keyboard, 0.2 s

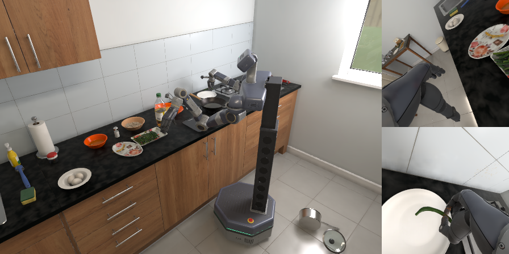R 150 919 2357, -1 100 2, -10 -2 99, 0, tips 17 35 106, 19 55 107, 7 44 68, -10 40 60, -21 39 54. L -180 792 1395, -1 100 3, 67 -1 75, 96, tips 15 12 123, 21 -106 124, 4 -106 125, -13 -107 122, -28 -104 102. Base. Camera 982, -2 50 87, 100 4 0

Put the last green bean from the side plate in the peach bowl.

R> d8 r42 s4 i4 j1 middle 0 0 -2 little 0 1 -2
